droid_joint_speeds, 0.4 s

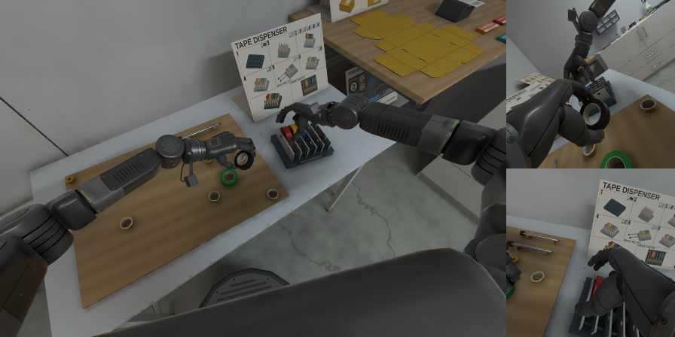R joints 56 58 -76 92 73 -25 34, 534 -237 134, 5 46 -89, 99 11 11, 75, tips 15 2 124, 24 91 125, 6 91 125, -10 40 66, -22 40 59. L joints 51 23 -76 76 123 -30 -72, 467 -79 111, 4 -53 -85, -19 83 -53, 56, tips 15 -10 124, 24 -81 125, 7 -81 125, -10 -43 56, -22 -42 51. Torso joints 349. Base. Head -13 56. Camera 66 -18 678, 53 -12 -84, -22 -97 0

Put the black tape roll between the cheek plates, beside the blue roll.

[-0.64, -0.26, 0.61, -0.08, 1.53, -0.16, -0.99, 0.22, 0.000, 0.000, 0.000, 0.000, 0.000, 0.000, 0.000, 0.000, 0.000, 0.000, 0.000, 0.000, 0.003, -0.003, 0.002, 0.00, 0.00, 0.00, 0.00, 0.00, 0.00, 0.00, 0.57, 0.000, 0.000, 0.000, 0.000, 0.000, 0.000, 0.000, 0.000, 0.000, 0.000, 0.000, 0.000, 0.000, 0.000, 0.000, 0.000, 0.000, 0.000, 0.000, 0.00, 0.00]
